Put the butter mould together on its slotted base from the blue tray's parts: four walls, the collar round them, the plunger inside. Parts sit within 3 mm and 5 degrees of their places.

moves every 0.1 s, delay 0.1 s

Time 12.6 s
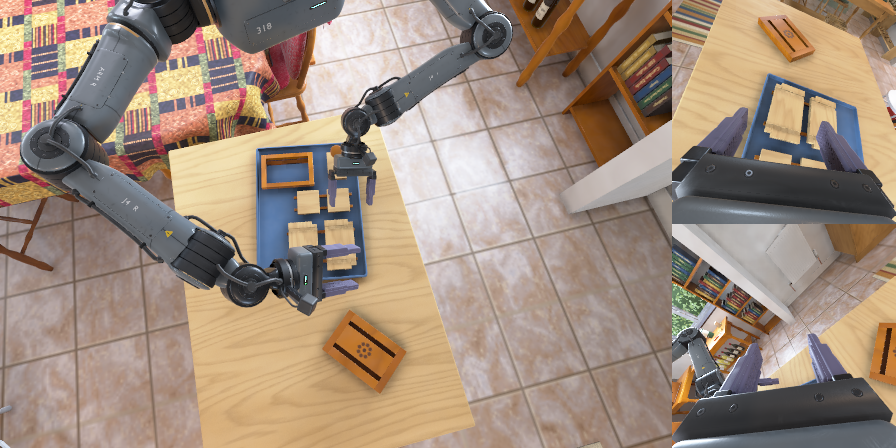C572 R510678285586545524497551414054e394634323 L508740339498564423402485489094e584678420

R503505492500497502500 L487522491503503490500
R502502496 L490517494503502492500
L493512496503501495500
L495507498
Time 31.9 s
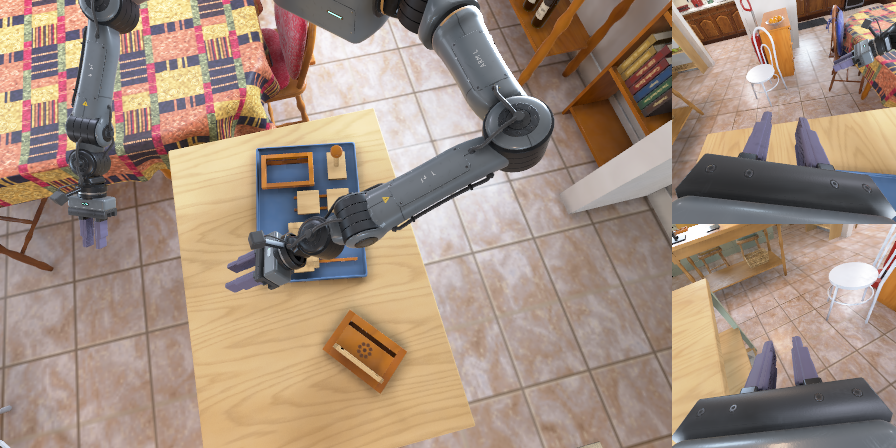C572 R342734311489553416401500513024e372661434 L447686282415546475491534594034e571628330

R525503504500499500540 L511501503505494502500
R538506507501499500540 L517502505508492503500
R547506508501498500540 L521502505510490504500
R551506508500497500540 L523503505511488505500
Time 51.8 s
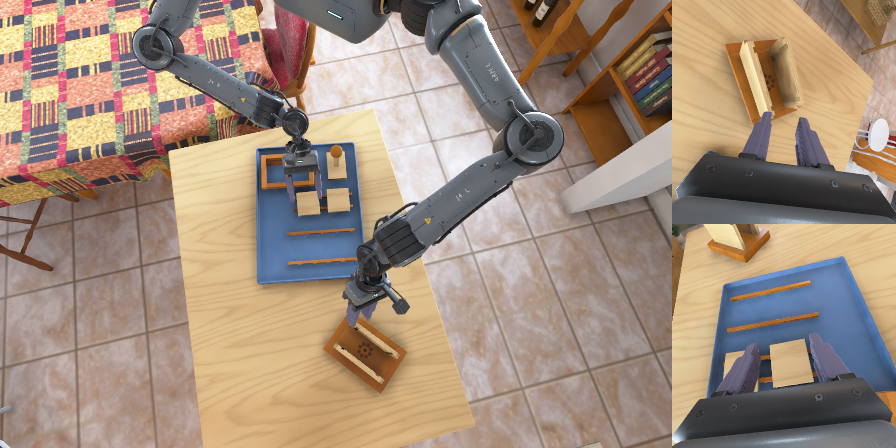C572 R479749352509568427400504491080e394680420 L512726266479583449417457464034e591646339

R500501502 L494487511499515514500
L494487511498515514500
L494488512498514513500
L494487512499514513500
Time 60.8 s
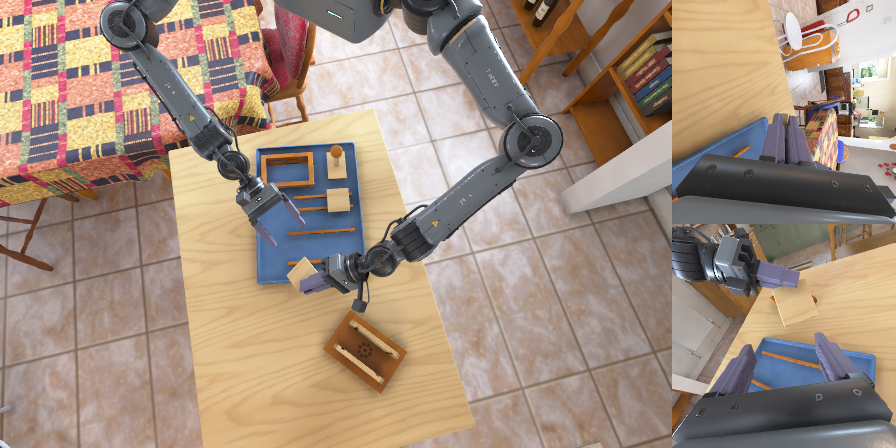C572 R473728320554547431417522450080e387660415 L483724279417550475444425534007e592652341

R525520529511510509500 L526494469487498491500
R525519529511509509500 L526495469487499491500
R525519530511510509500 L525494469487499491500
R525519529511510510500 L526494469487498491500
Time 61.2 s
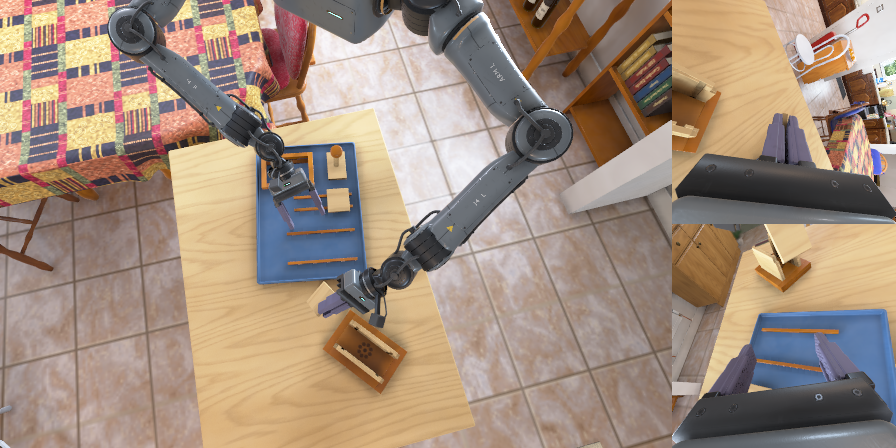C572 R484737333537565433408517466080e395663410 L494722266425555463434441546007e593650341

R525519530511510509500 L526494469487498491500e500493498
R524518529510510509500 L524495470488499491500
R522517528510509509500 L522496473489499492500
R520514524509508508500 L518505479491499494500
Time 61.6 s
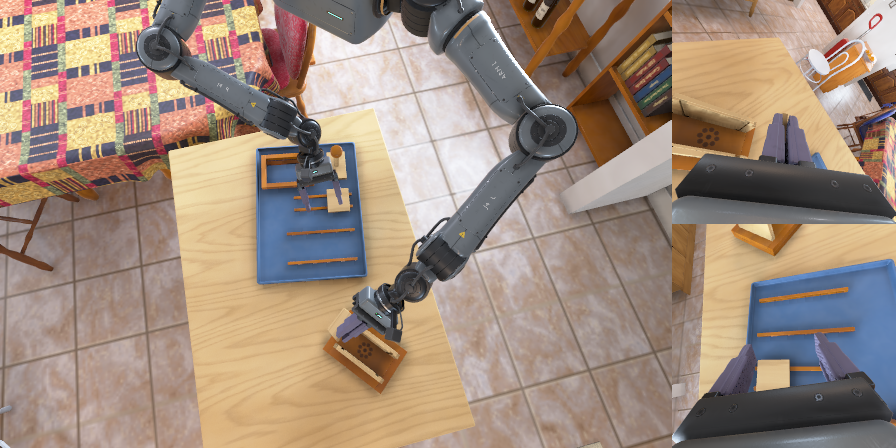C572 R494745346517578440402508482080e411672405 L505719252434556451426460554007e593648341

R516512520508507506500 L513512485494499496500
R512510515506506505500 L506515492497499498500
R509507511504504504500 L502513497
R505504506503502502500 L500508500
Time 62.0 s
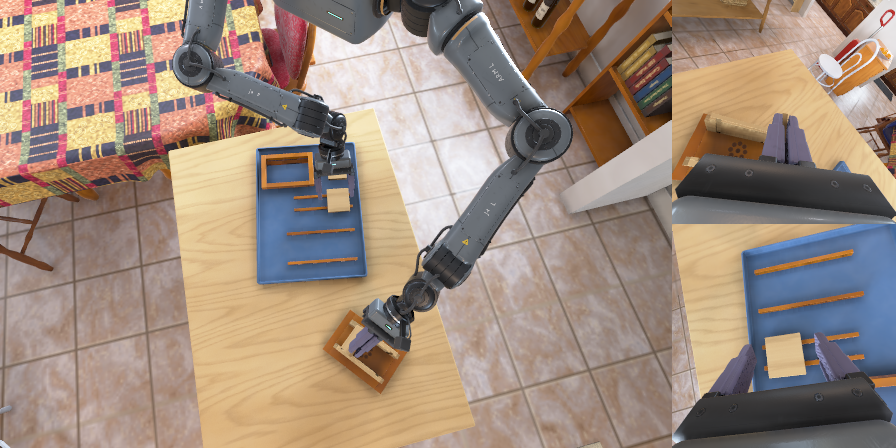C572 R501749354505585447400501492080e424680404 L510724247437556446423469556007e591650340

R501501502
hold
hold
L500500500
L500502499
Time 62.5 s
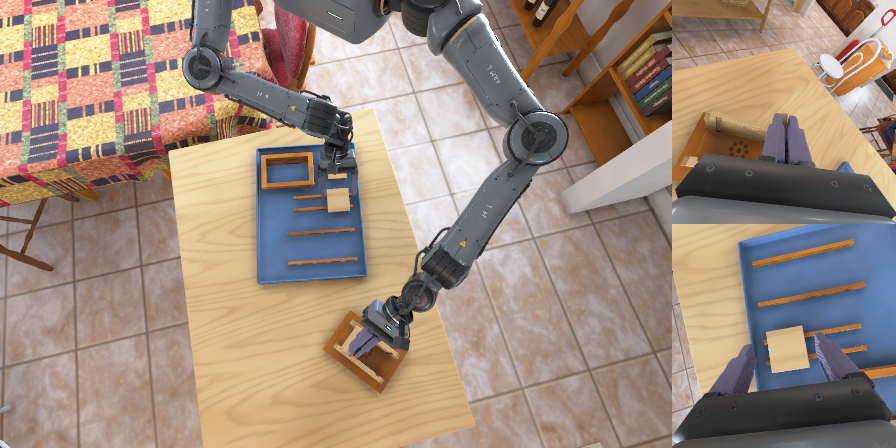C572 R502750355503586449400500493080e425680404 L510726247437556445423469556007e591650340

L500504499
L500504500
L499503500499500499500
L499502499
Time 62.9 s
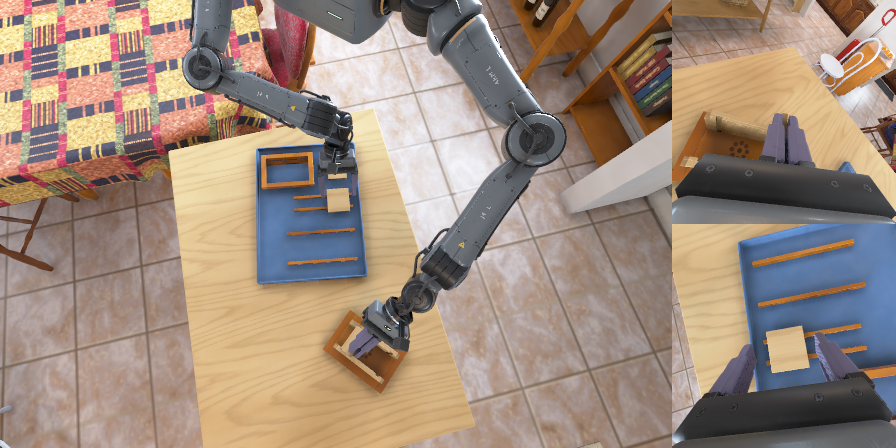C572 R502750355503586449400500493080e425680404 L510727246438556445423469556007e590651340

L498501498
L500500500498499502500
L502501502496499503500
L503501502497499501500
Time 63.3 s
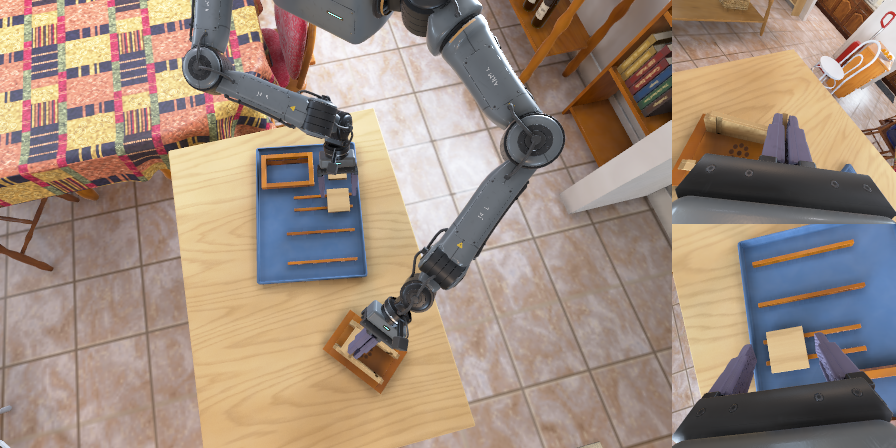C572 R502750355503586449400500493080e425680404 L510727246437553443423469556007e591652340

L502500500498499499500
L499500500497500497500
L498500502496500495500
L497500503496500494500
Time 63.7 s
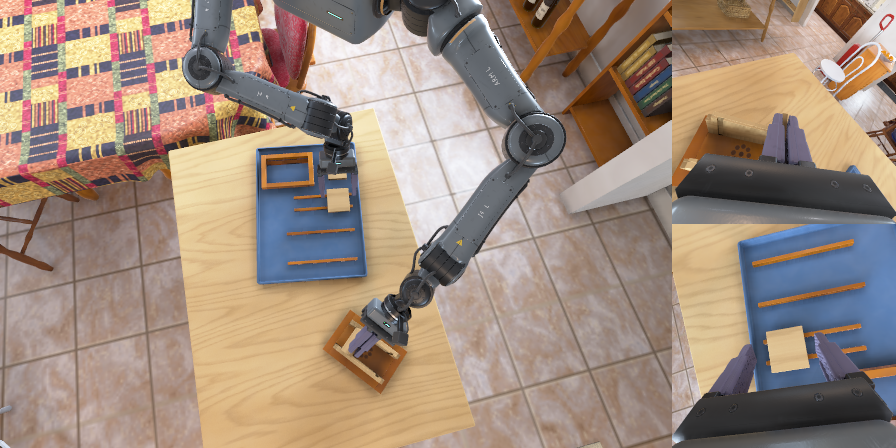C572 R502750355503586449400500493080e425680404 L510728247440553440422475557007e591652340

L497500503496500494500
L497500503495500494500
L497501503495500494500
L497501502496500495500
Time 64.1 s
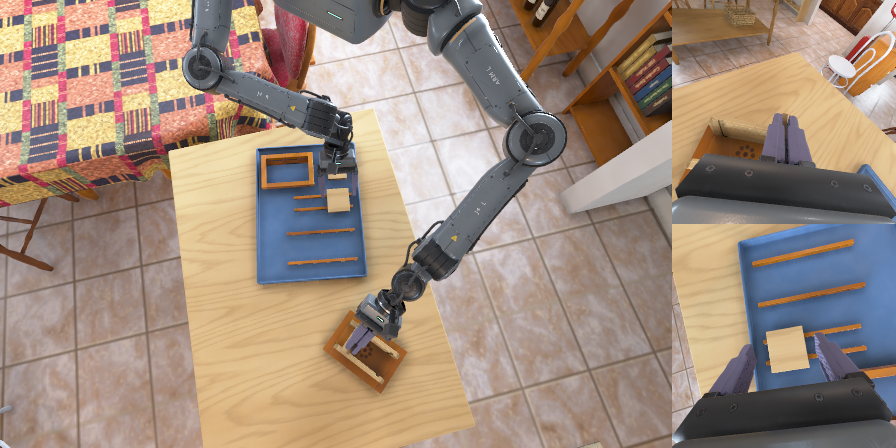C572 R502750355503586449400500493080e425680404 L508728248445554436420487558007e591651340

L496501502496500495500
L496502503497500495500
L497503503497500495500
L497503503497500496500
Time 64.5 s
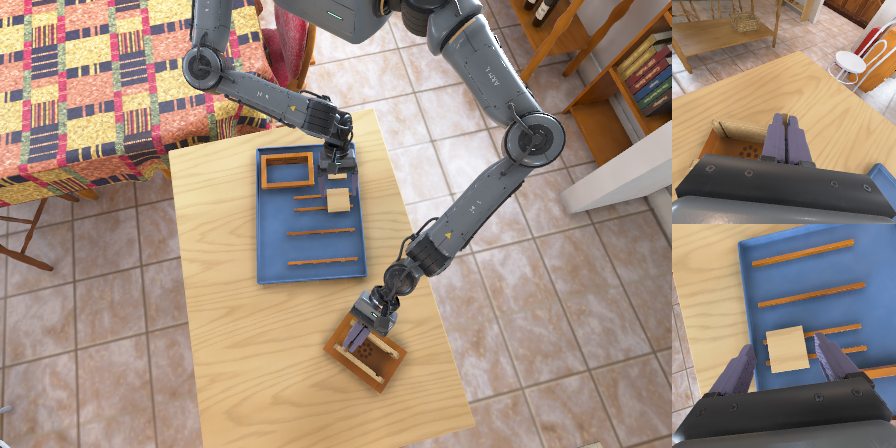C572 R502750355503586449400500493080e425680404 L507729249449555434419496559007e591652340

L497504502498500497500
L498504502
L499502501499500500500
hold
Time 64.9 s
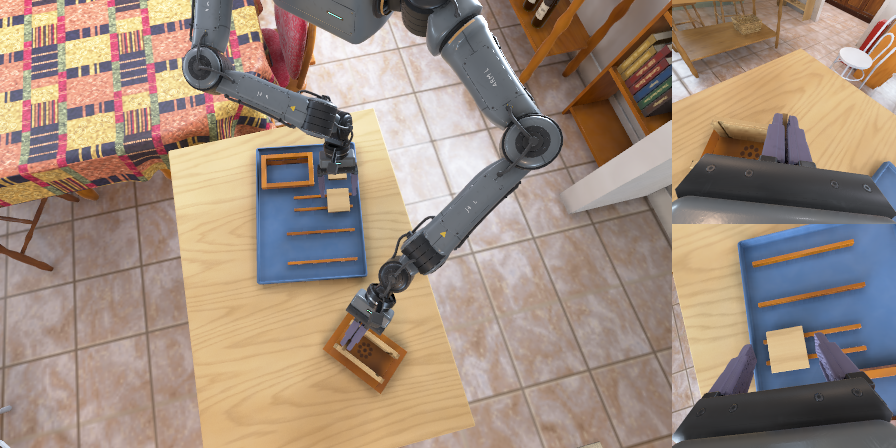C572 R502750355503586449400500493080e425680404 L506730250451555432419500559007e590652339

L500500500500500500500
hold
hold
L500504500
L500510500
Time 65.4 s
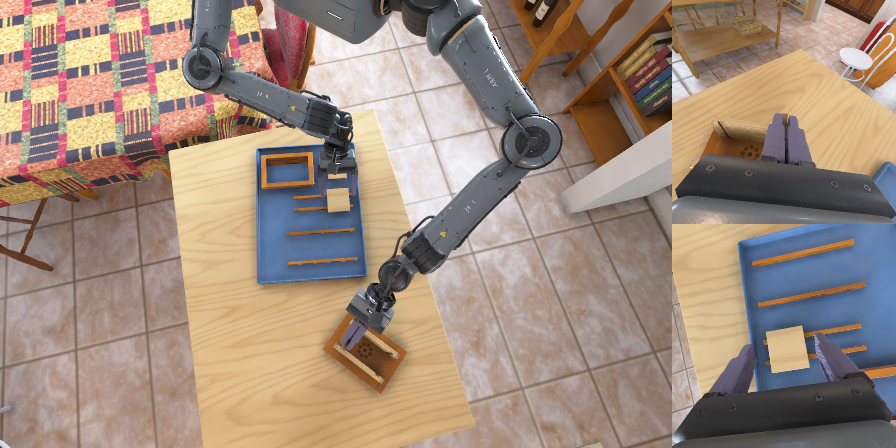C572 R502750355503586449400500493080e425680404 L506730250451554432419500559007e590653339

L500516500
L500518500
L500519500
L500518500
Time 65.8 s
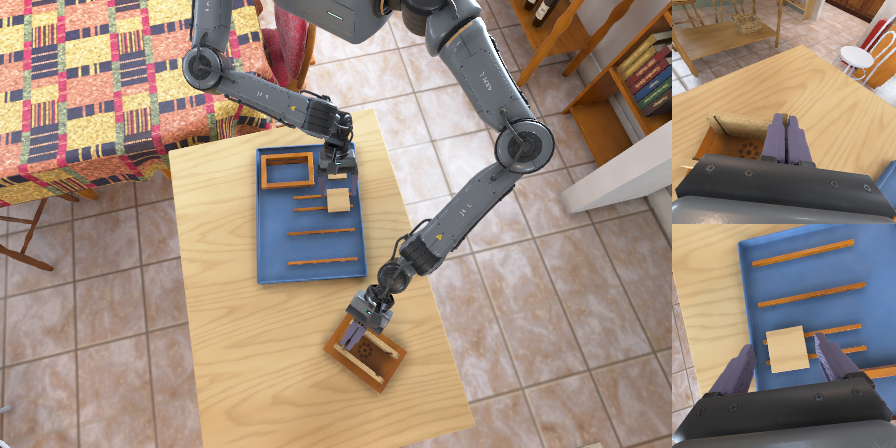C572 R502750355503586449400500493080e425680404 L506737250450554432419500559007e587656338

L500517500
L500513500
L500510501
L500507500
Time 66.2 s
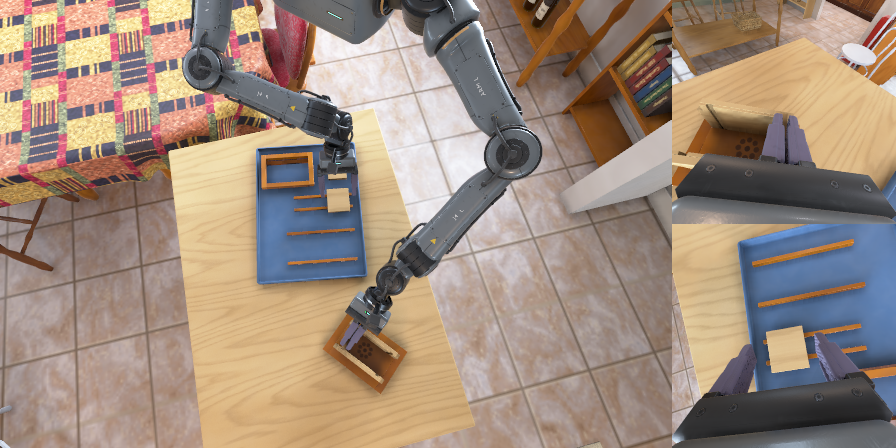C572 R502750355503586449400500493080e425680404 L506744250451554432419500559007e584659338

L500504500
hold
hold
R500511497 L500501500500500500513
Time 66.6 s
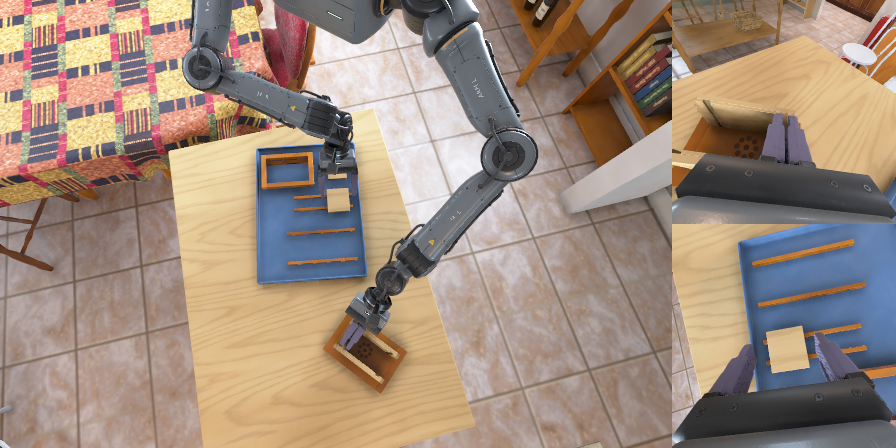C572 R502750355503586449400500493080e425680404 L506745250450554432419500559007e584660338

R500521495
R500525495
R500525496
R500521498
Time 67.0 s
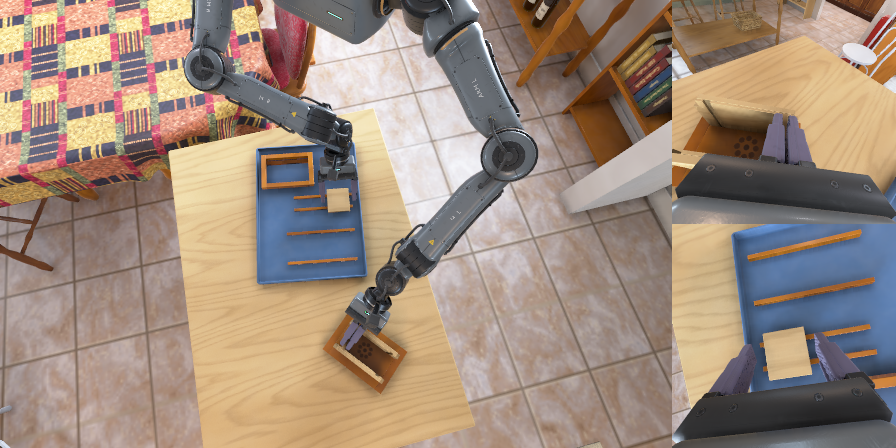C572 R502757353503586449400500494080e426681405 L506745250450554432419500559007e584660338

R501514500
R501507500
hold
hold
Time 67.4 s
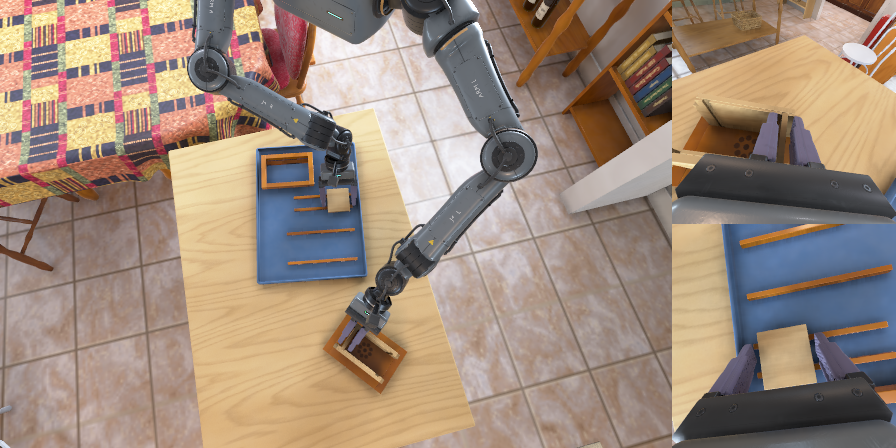C572 R502764352503586449400500493080e427682405 L506745250450554432419500559020e584660338

R499500500500500500460
R499500500500500500460
R500500500500500500460
hold
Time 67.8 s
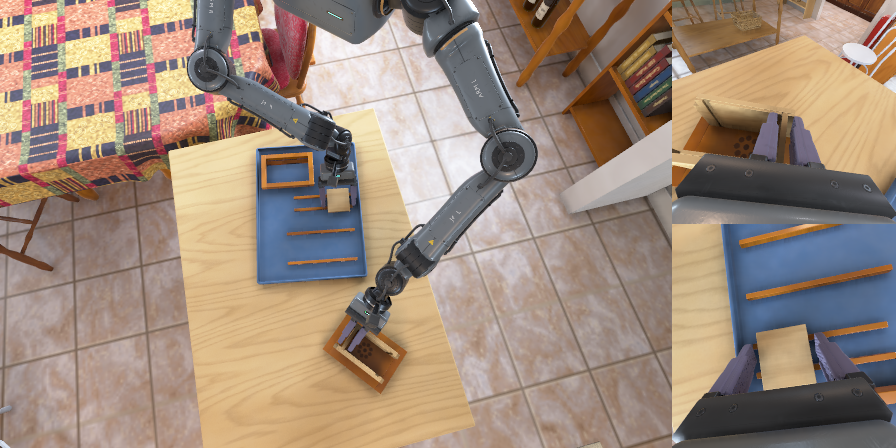C572 R502764352503586449400500493074e426682405 L506745250450554432419500559020e584660338

R500500500500500500460
R500500500500500500490
R500500500500500500490
R500500500500500500490
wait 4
R500490500 L500490500e502492499
R500479500 L500480501501500500500
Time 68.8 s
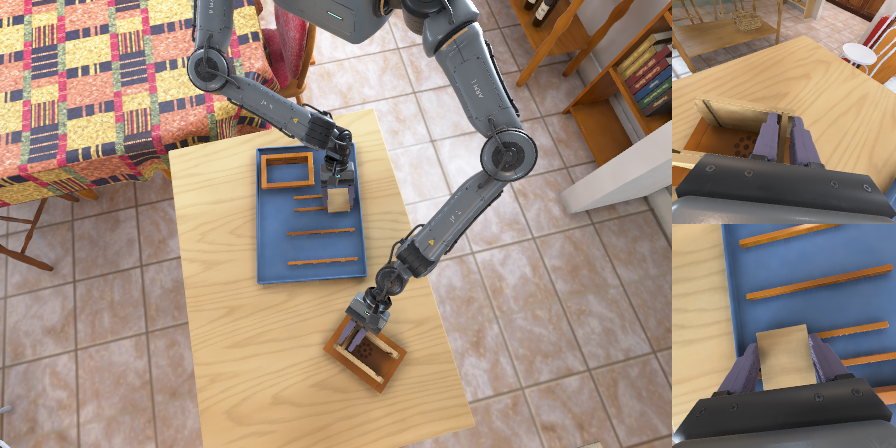C572 R502764353503586449400500493066e426681405 L506745250450554432419500559020e584659338

R500474495499499499500 L501476504504501502500
R499475491498498498500 L500478511508502504514
R498477480495496496500 L500482516512503507500
R498480468493494493500 L500486518515503509500
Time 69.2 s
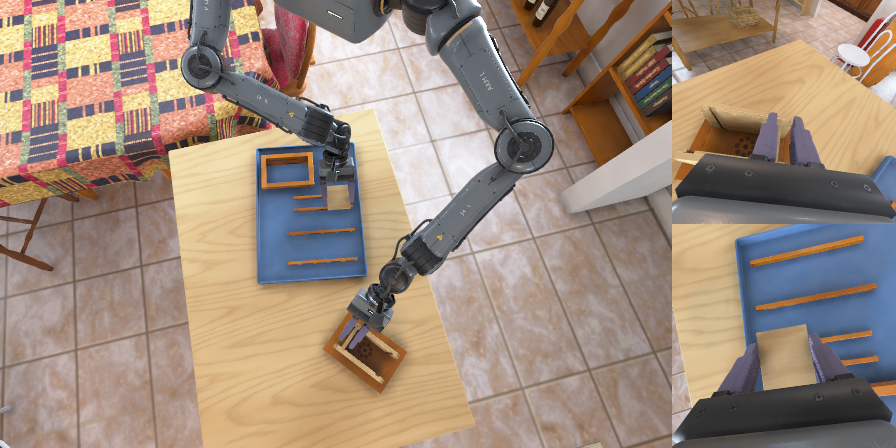C572 R502753350507584447400502491066e422676403 L506735253447557438420491560020e590652340

R497482463492492491500 L501488520517503509500
R496483462491492491500 L501488520517503509500
R496483462491492491500 L500488521516504509500
R497483462491492491500 L501488521516504509500
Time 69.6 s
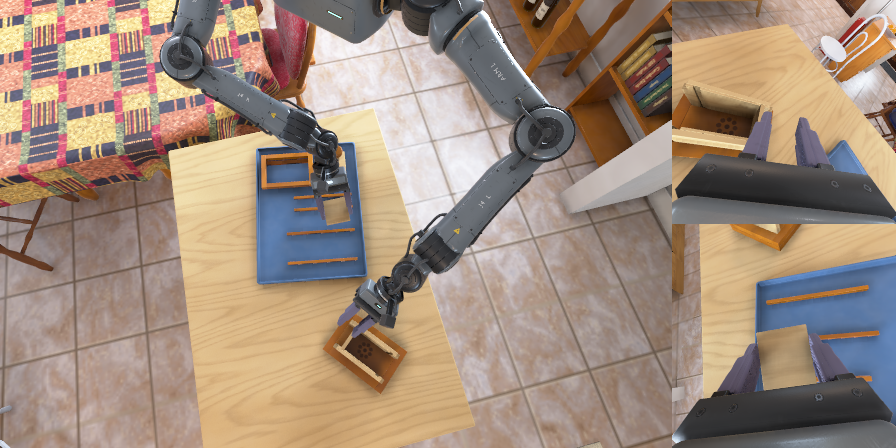C572 R500745333523576439403512479066e414668402 L506730262436562455426466558034e596649343

R497482462491492491500 L501487520517503509500
R496483463491492491500 L501486521517503509500
R496482462490492491500 L501486521516503509500
R496483463491492491500 L501487520516504509500
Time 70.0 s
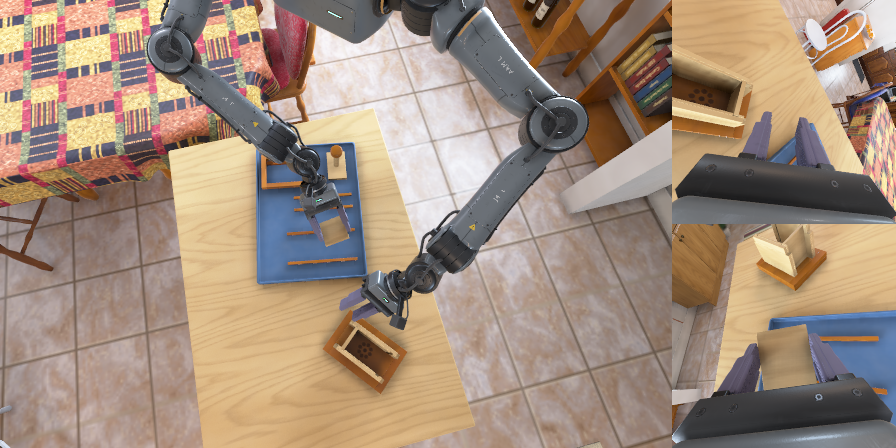C572 R499737317540563433409521466066e411665402 L507724272425561474435442550034e600646346

R496484466492492492500 L501487520516504509500
R497486470492493492500 L500487519515503508500
R498488475493494493500 L495493519513503507500
R498490479495496495500 L490499518510502506500
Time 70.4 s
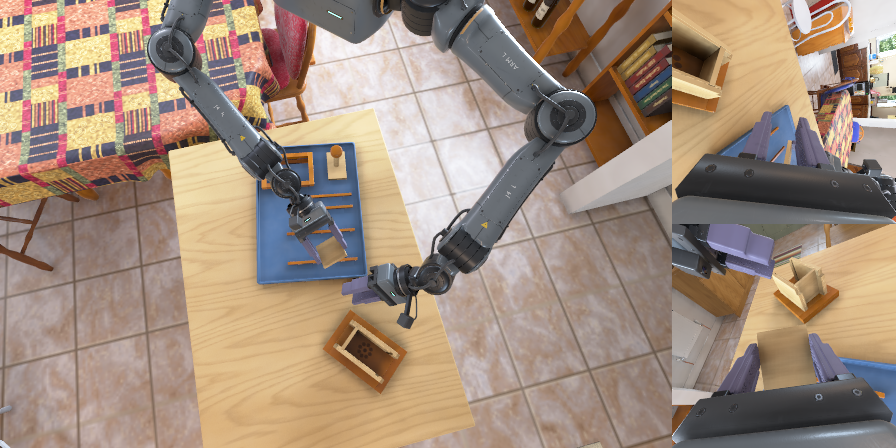C572 R497731303554549432416527453066e413666401 L507718280417555491446425537034e601646347

R497492483496497496500 L487505514506501504500
R498494488497497497500 L488509509
L492506504
R500499498
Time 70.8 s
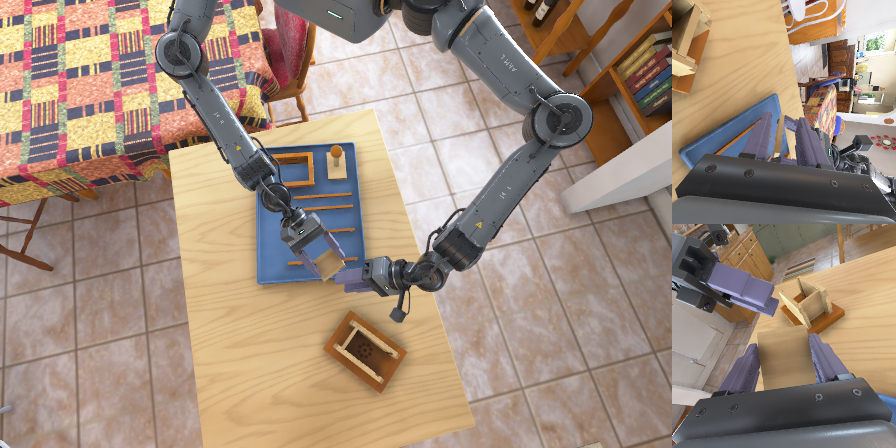C572 R497727296560543432420529447066e416667401 L502721286414552497450419532034e600647346

hold
hold
L492506503
L485512507
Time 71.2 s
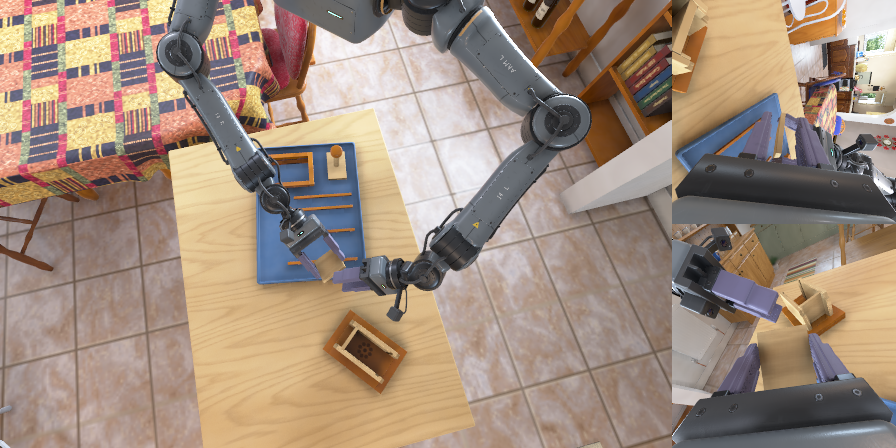C572 R497727296560543432420529447066e416667401 L501721286415552496450420532034e600648346

L484513509
L488510506
L493505503
hold
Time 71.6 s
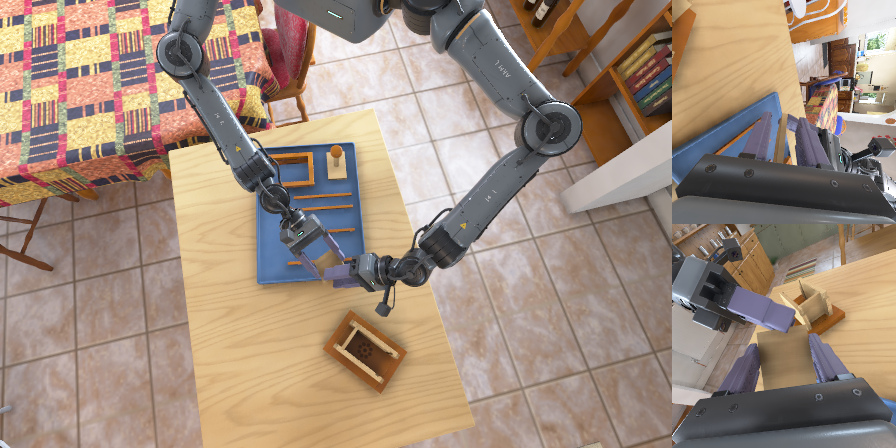C572 R497728296560543432420529447066e416667401 L495726289415552497450419532034e597650344

hold
L500500500500501500466
hold
L500500500500500500500
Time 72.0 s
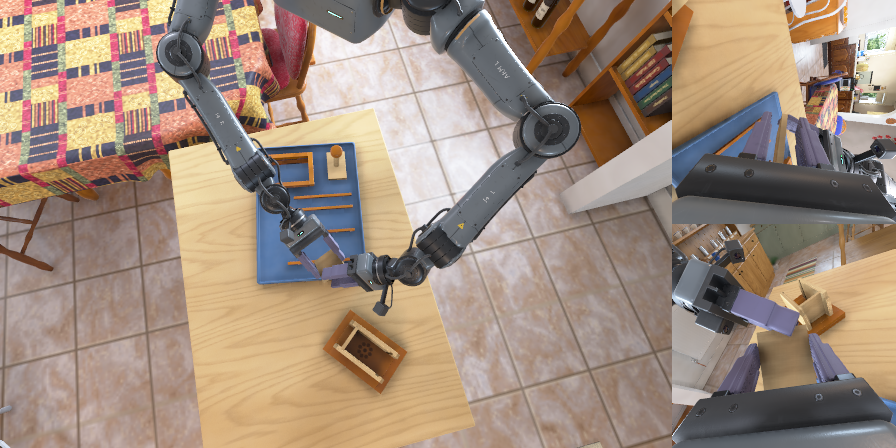C572 R497727296560543432420529447066e416667401 L495726289414552497450419532034e597650344

hold
hold
hold
hold
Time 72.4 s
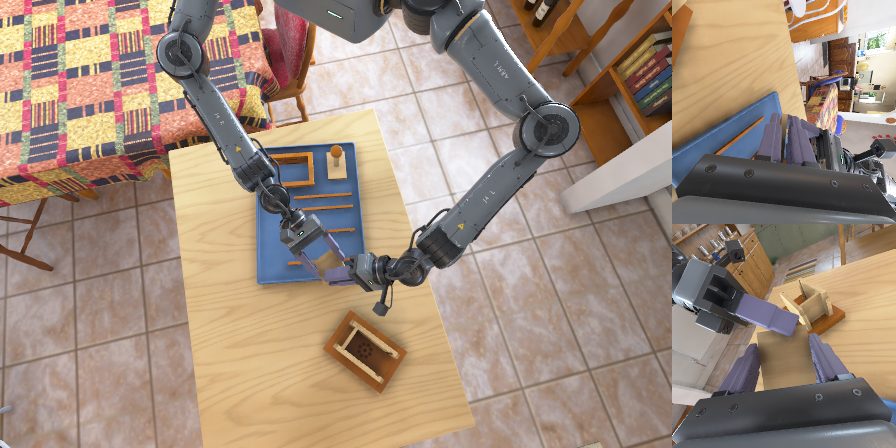C572 R497727296560543432420529447066e416667401 L495726289414552497450420532008e597650344

hold
hold
hold
R500500500500500500514
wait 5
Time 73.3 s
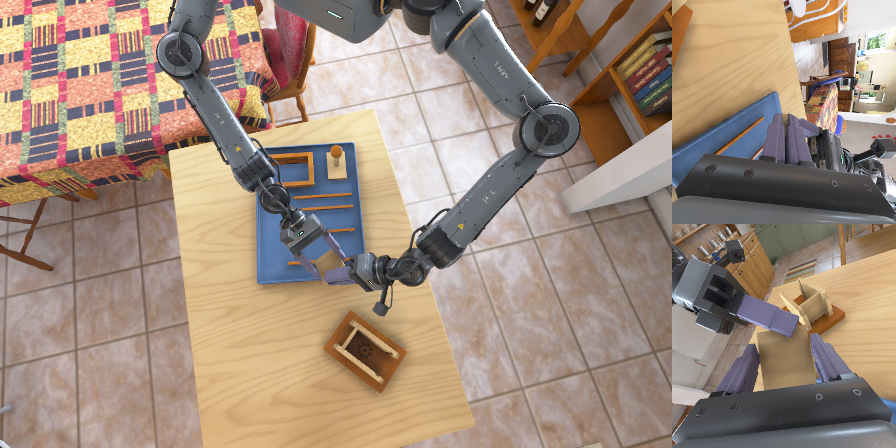C572 R497727296560543432420529447077e416667400 L495726289415552497450420532007e597650344

hold
hold
R494494506
R487488513 L501500499
R480485519500501500500 L504499493498499499500
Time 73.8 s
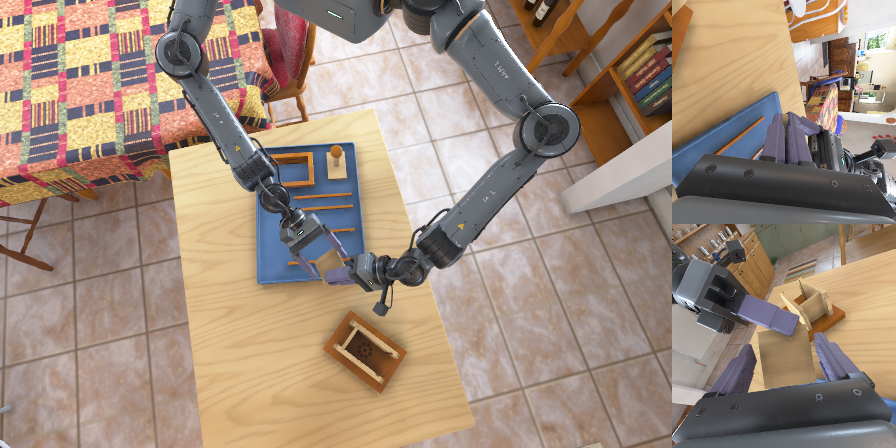C572 R495726298560543432420529447080e411665402 L495726289415552497450420532007e597650344

R479487525500502501460 L509498486495498498500
R476497533500503502460e463490517 L514497478493498497500e500494499
R474507540501505504460 L517497471491497496500
R474513542501507505460 L519496467490497495500
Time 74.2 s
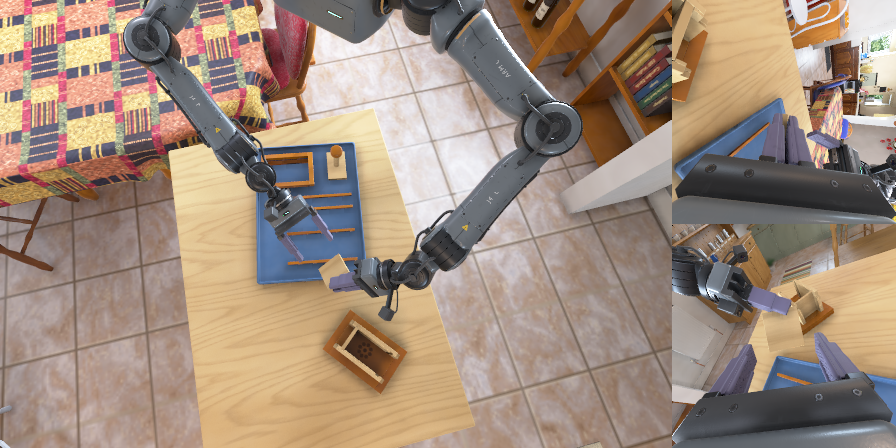C572 R485723310556544430417527451066e394661409 L500725281417554490446424537007e597648344

R476516543501508505468 L521497466489496495500
R476518543501508505500 L522495464488496495500
R475517542501508505500 L522496465488496494500
R475517542501508505500e479503523 L522495464488496494500
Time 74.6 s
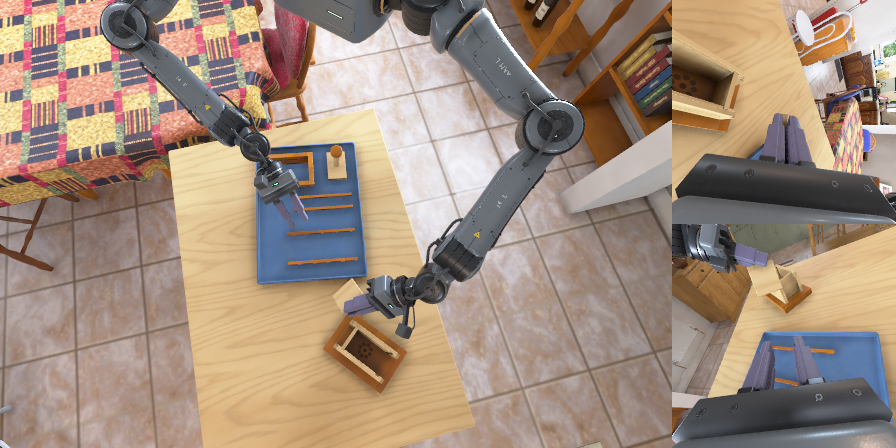C572 R473729329543549424410520462027e383663420 L509723266422558476439436546007e597648344

R475517543501507505500 L522495464489496495500
R475516542501507506500 L522495464489496495500
R475517543501508506500 L521495465488496495500
R475517543500508505500e487517532 L522495465488496495500
